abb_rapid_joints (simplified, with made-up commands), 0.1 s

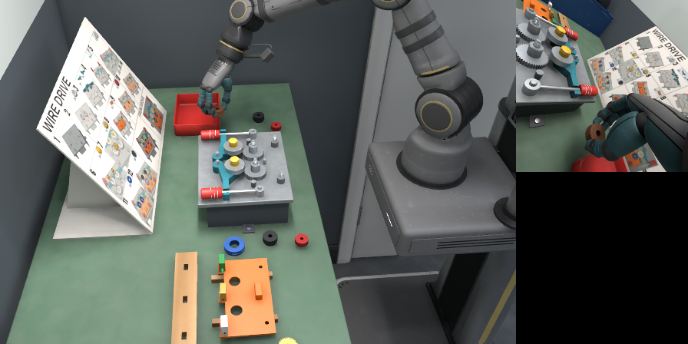R joints 47 30 21 88 30 52 -83, 518 -157 917, -1 0 -100, 80 60 -1, 21, tips 13 22 104, 20 55 105, 5 56 105. Torso joints 485. Base. Camera 507 832 1583, -6 -75 -66, -100 8 0
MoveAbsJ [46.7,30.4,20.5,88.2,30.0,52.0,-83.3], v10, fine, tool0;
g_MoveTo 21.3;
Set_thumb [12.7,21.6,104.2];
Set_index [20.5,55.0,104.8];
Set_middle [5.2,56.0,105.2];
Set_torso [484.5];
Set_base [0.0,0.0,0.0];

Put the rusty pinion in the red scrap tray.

MoveAbsJ [35.4,27.3,7.4,93.6,27.4,28.9,-48.4], v600, fine, tool0;
g_MoveTo 6.7;
Set_thumb [14.7,41.7,98.2];
Set_index [19.1,46.9,102.6];
Set_middle [4.6,45.7,101.2];
